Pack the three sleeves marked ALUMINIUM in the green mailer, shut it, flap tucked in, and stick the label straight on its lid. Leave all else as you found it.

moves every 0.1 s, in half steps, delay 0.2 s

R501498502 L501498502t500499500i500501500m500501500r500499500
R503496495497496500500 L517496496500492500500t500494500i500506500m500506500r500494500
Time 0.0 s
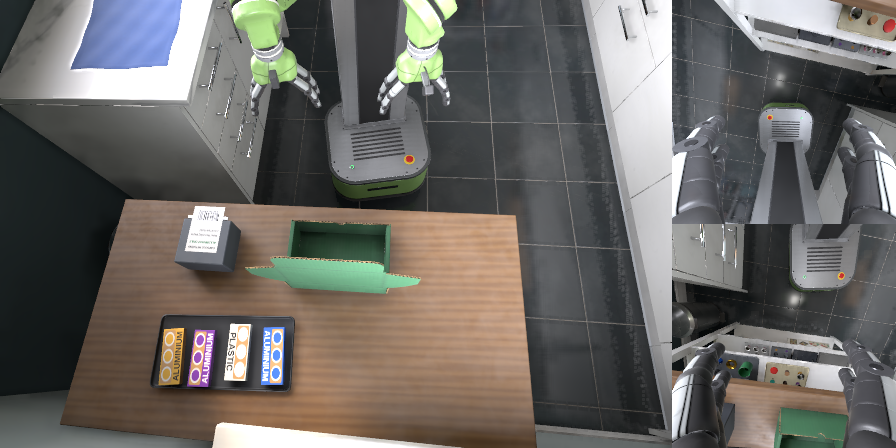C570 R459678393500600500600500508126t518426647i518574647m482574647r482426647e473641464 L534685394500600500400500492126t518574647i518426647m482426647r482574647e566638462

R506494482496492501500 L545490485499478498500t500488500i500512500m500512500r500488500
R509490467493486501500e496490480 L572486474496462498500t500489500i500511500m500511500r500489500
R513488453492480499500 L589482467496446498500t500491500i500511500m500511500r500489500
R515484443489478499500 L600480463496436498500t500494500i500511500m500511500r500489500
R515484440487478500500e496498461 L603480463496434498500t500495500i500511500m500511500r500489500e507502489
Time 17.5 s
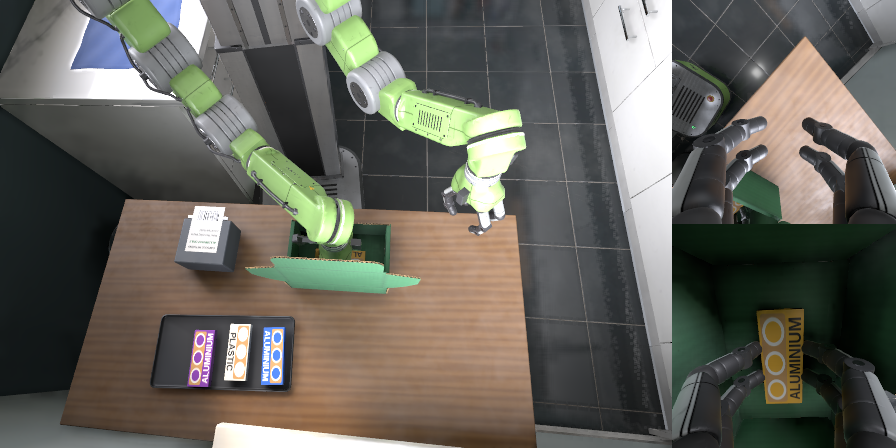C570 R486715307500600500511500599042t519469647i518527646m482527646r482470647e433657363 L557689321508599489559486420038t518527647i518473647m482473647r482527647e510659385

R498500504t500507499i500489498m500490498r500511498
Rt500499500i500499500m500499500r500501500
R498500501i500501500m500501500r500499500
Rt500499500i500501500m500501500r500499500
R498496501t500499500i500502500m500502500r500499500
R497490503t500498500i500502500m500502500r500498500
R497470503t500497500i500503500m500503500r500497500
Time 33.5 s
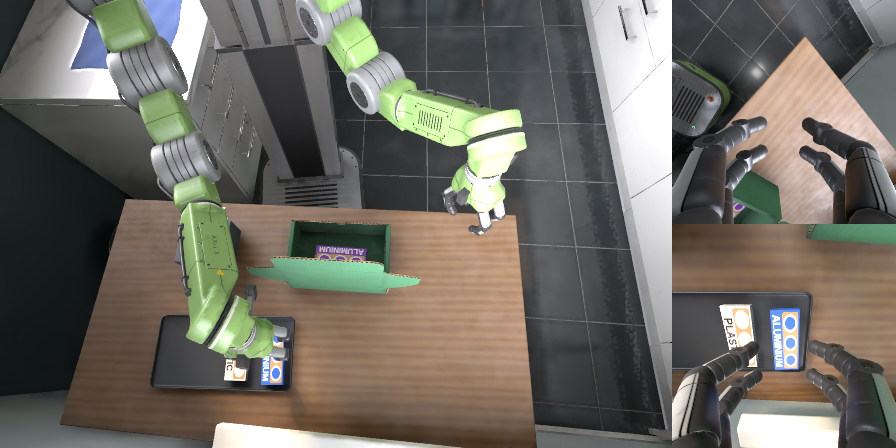C570 R447696257499599488600501499053t519466647i518535646m482534647r482466647e421646336 L557689321508599489559486421038t518527647i518473647m482473647r482527647e510659385

hold
R497528500t500498500i500501500m500502500r500498500
R497556497
R496568498
R497564497
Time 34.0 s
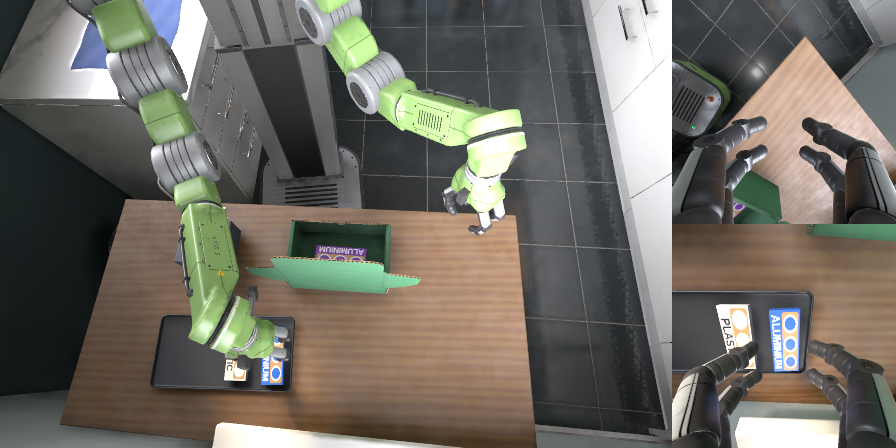C570 R447700256499599488600501499054t519465647i518535646m482535647r482465647e421646336 L557688321508599489559486421038t518527647i518473647m482473647r482527647e510659385

R497556500
R498542501
R498524504
hold
hold
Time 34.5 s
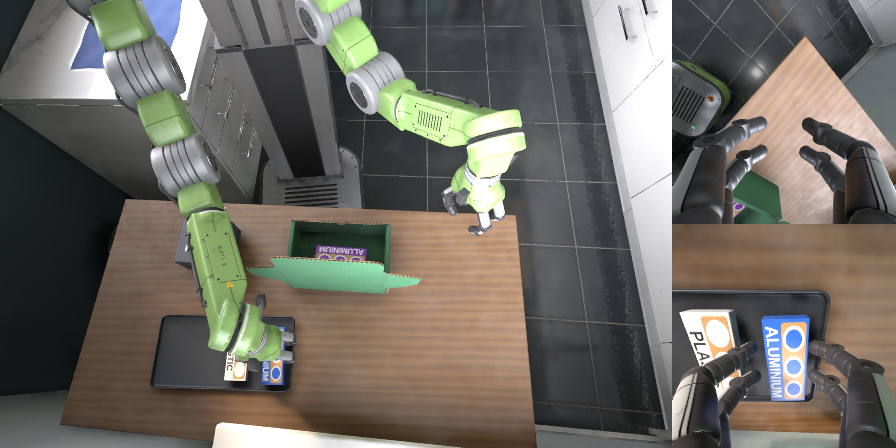C570 R447715255499599488600501499055t519464647i518535646m482536647r482464647e421646336 L557688321508599489559486420038t518527647i518473647m482473647r482527647e510659385

Rt500503500i500498500m500497500r500503500
Rt500505500i500495500m500495500r500505500
Rt500505500
R497498503t500505500i500496500m500495500r500505500
Rt500505500i500496500m500495500r500505500
Rt500503499i500496499m500496499r500504499
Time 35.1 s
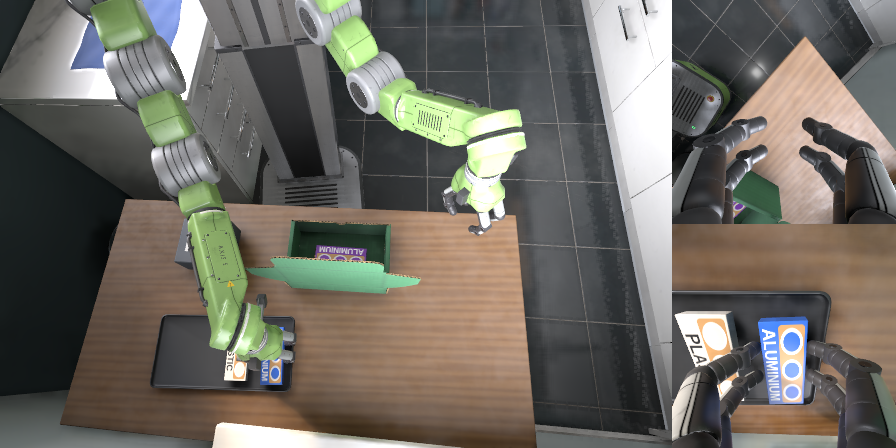C570 R447715256500599488600500499048t519468647i518532646m482532647r482468647e421647336 L557689321508599489559486420038t518527647i518473647m482473647r482527647e510659385

Rt500508498i500487497m500488497r500511497
Rt500513496i500480494m500480494r500519494
R498494501t500514496i500480494m500480494r500519494
R497474503i500481495m500481495r500519495
R493450504500498500500
R474434509500490500500
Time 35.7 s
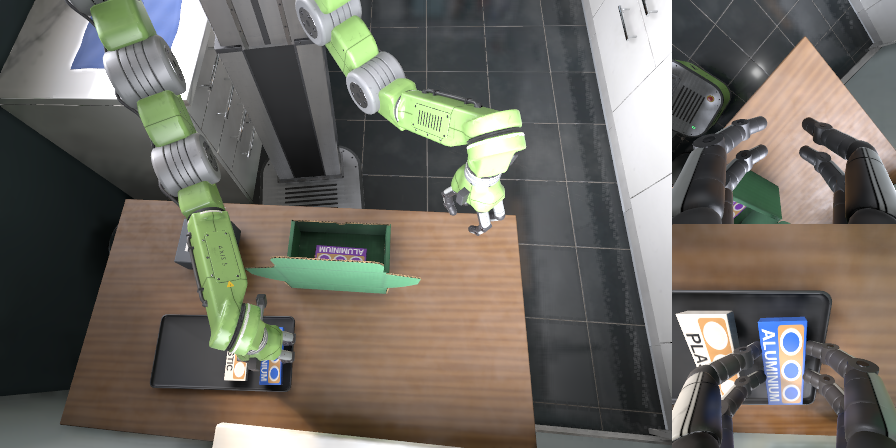C570 R447715255499599488600500499042t519471646i518529646m482529646r482471646e421647336 L557689321508599489559486420038t518527647i518473647m482473647r482527647e510659385

R452426514500482500500
R433428523503474500500
R422434532503470500500
R421446546503468500500
R424460561503466503500
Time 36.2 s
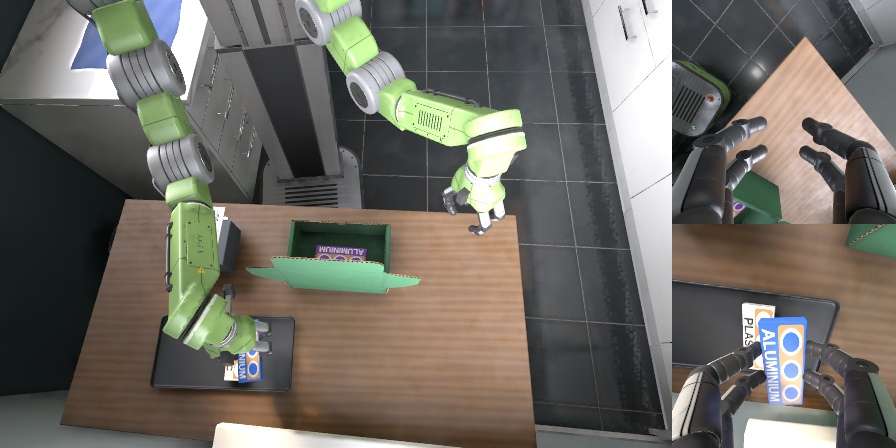C570 R436697259502599487599500513042t519471646i518529646m482529646r482471646e416651339 L557688321508599489559486420038t518527647i518473647m482473647r482527647e510659385

R431474576503466503500
R440486587504466502500
R452496595504468502500
R463500599504468502500
R480500603504466502500
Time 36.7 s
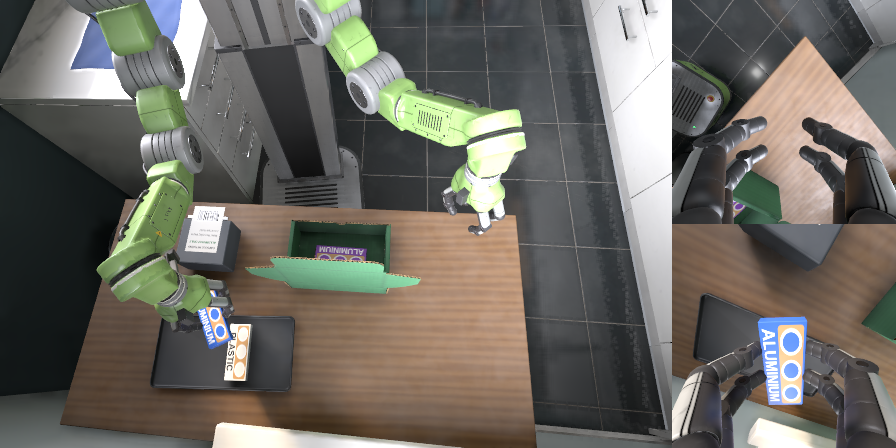C570 R419690277504599488591501542042t519471646i518529646m482529646r482471646e406660351 L556688321508599489559486420038t518527647i518473647m482473647r482527647e510659385

R499500605503464500500
R522500601503466500500
R543500595504466502500
R563500581504466502500
R580502564504464502500
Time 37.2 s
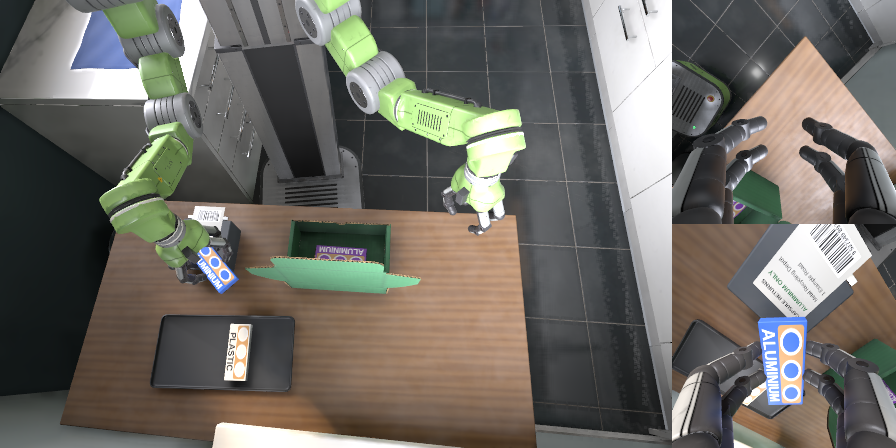C570 R418690303507599491574501567042t519471646i518529646m482529646r482471646e402663374 L556688321508599489559486421038t518527647i518473647m482473647r482527647e510659385

R594502544503464500500
R600502526503464500500
R603500510502466499500
R605498501502466499500
R605498495502468499500
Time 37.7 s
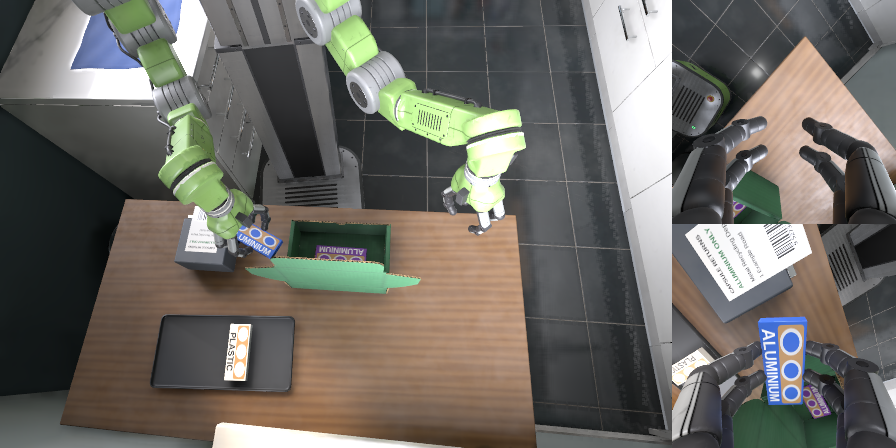C570 R441690316507600495549501587042t519471646i518529646m482529646r482471646e406661382 L556688321509599489559486420038t518527647i518473647m482473647r482527647e510659385

R606498492502470499500
R604498491499470498500
R602498490499470498500
R590496492500472497500
R571496495500478497500
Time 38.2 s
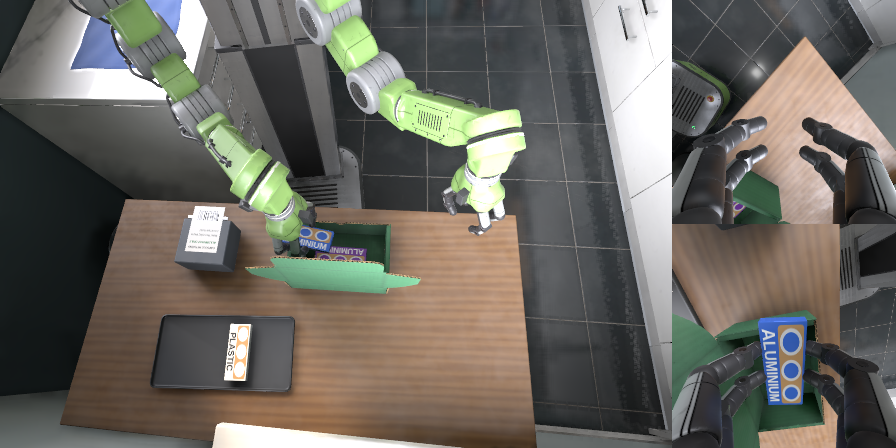C570 R469690314507600498523500597042t519471646i518529646m482529646r482471646e419659372 L557689321509599489559486421038t518527647i518473647m482473647r482527647e510659385

R540496498499488498500
hold
hold
hold
R498500501499500498500
